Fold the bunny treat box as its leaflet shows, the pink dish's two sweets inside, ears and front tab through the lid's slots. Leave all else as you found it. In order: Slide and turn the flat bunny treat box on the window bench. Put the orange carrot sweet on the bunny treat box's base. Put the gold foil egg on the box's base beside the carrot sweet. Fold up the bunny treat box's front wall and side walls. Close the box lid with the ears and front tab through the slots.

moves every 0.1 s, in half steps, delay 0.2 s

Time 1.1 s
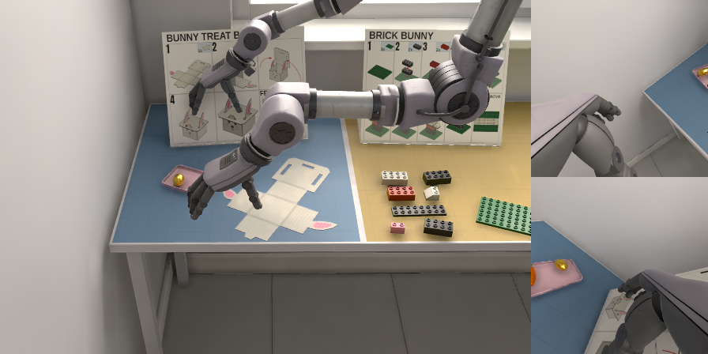C538 R467715602500600499400500500096t515488623i526605624m505606625r484606622l460602603e562629613 L481692478500600500600500499096t515512623i526395624m505394625r484394622l460398603e584638489

hold
Rm500498500
Rm500481499r501490501l500498501
Rm500456485r504458494l505476507
Rm500444462r505437467l511447495
Ri500499500m500458456r504448447l512439467
Rm500481468r501476456l507460453
Rr500495478l502489465
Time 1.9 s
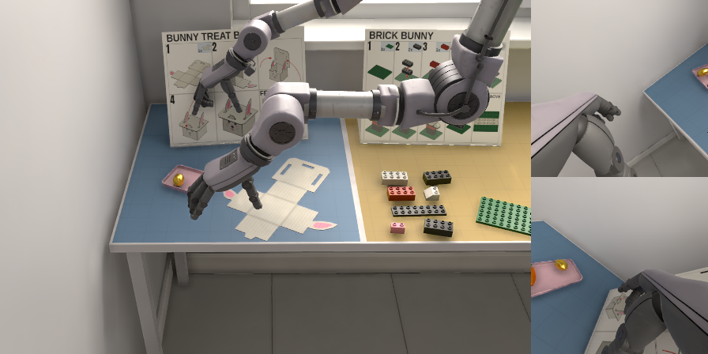C538 R467715602500600499400500500074t515488623i526605625m505548592r489544592l471549599e562629613 L481692478500600500600500499096t515512623i526395624m505394625r484394622l460398603e584638489

Ri500501500m500499493r500499493l499502484
Rm500500495r500500495l500501494 Lt502502499i500501500m500496499r500501500l500501500
Rr500501496 Lt501511495m500495499r501511501l503512505
Lt500511496i499514504r502519503l503515506
Rl500500499 Li498519504r502519502l503516505
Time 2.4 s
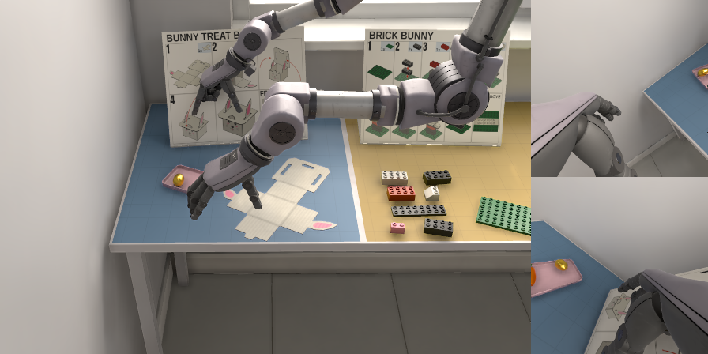C538 R467715602500600499400500500072t515488623i526605624m505544574r489540567l473538560e562629613 L481692478500600500600500499096t516515622i526396625m505391625r484396622l461401605e584638489

Li498519503r502519500l503516503
Li498520502r502519499l503516502
Li498520500r502519497l503516501
Li498520498r502518496l503516499
Li499516498r501517494l503516498
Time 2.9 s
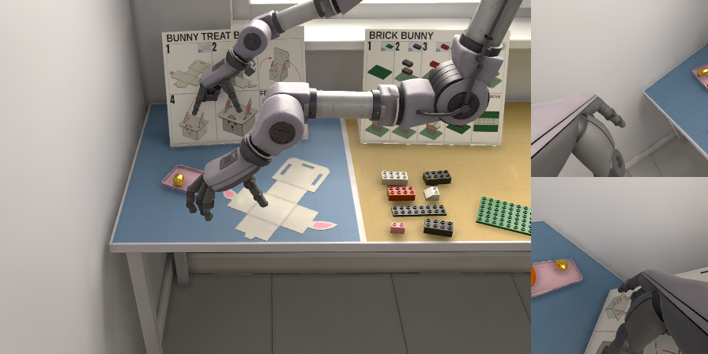C538 R467715602500600499400500500072t515488623i526605625m505544574r489540566l473538560e562629613 L481692478500600500600500499096t516523619i523423630m505389624r487425623l466425611e584638489

Li499511497r501517493l503516497
Li499508497r501516492l503515495
Lr501515491l503515494
Li499506497r501514490l503514493
Li499507496r501513489l503513492
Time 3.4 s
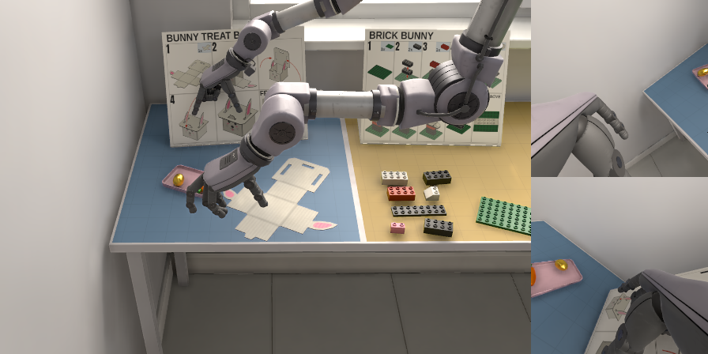C538 R467715602500600499400500500072t515488623i526605625m505544574r489540566l473538560e562629613 L481692478500600500600500499090t516523619i521446626m505389624r489452613l471450606e584638489

R512488498500492500500 L511494503509500500500r501512488l502512491
R533470494500480500500 L527484508525500500500i500506496r501511487l502509492
R554458492500470500500 L540478511535502502500i500505496r500508488l501506493
R564450489500464500500 L543476513538502500500i500505496r500504491l501503495
R564444489500462500500 L541474514540502499500i500504496r500501493l500502495
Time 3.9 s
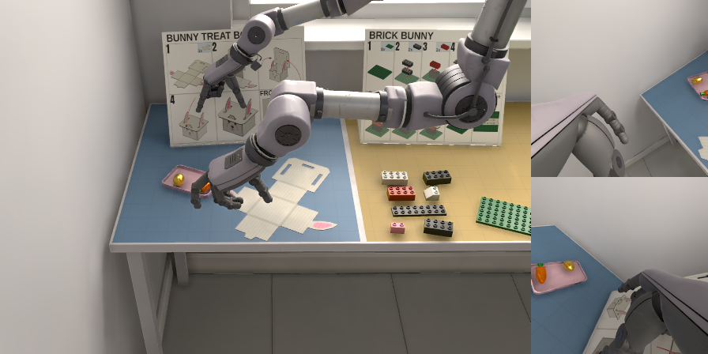C538 R472711602500600499400500491072t515488623i526605625m505544574r489540566l473538560e568632614 L484689480499599512600501499086t516523619i520455620m505389624r490472595l475469594e587639487

R562442490500460500500 L541474514541502501500i500504496r500500494l500502495
R564442489499460498500 L543476513541500501500i500504496r500500494l500501495
R566444488499460498500 L543478513541500501500i500503495r500499494l500501495
R566442488500460500500 L541478514541502501500i500503495r500499495l500501495
R566442488500460500500 L543478513539502502500i500502495r500499495l500501495
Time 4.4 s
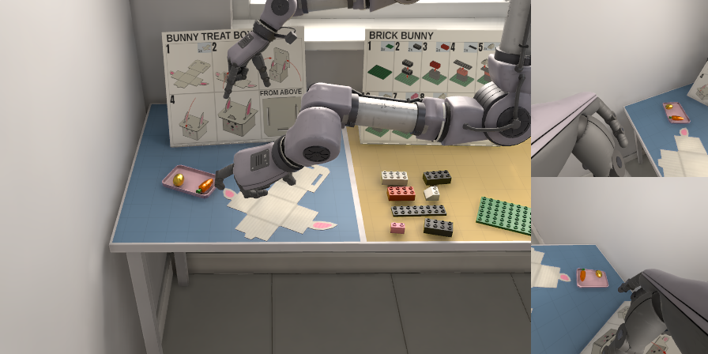C538 R491694598500600500412500453072t515488623i526605625m505544574r489540566l473538560e589637623 L497682485498587549600503499082t516523619i520463613m505389624r490474582l476472585e603637469

R564444489499462498500 L541478514538500500500i500503495r500498495l500500495
R563444491499462498500 L541478514540500499500i500503495r500498495l500500495
R565444491499460498500 L541478514541502501500i500503494r500498495l500500495
R566444488499460498500 L541478514539502502500i500502495r500498495l500500495
R558448490499464498500 L541478514539502502500i500501495r500498495l500499496
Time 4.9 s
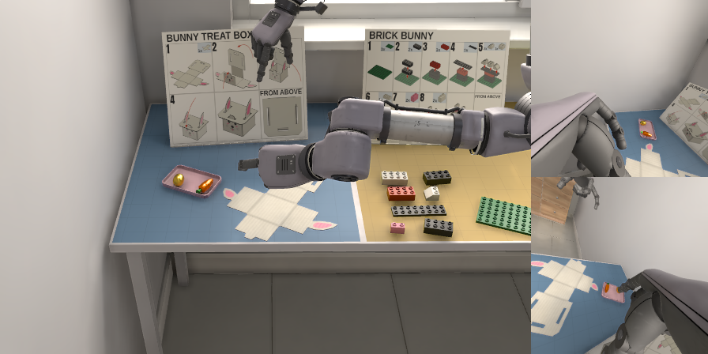C538 R508679596499600500434500425072t515488623i526605625m505544574r489540566l473538560e600635631 L508675491498564577600504499080t516523619i520467604m505389624r490471574l476473576e613631454

R546458494499472498500 L541480517541502501500i500501495r500497496l500499496
R529474496499482498500 L541480517540502499500i500501495r500497497l500499496
R513490500 L541480517540500499500i500501495r500498498l500499496
L542478516541502501500i500501495l500498496
R498500501 L542478519539502502500i500500495l500498496
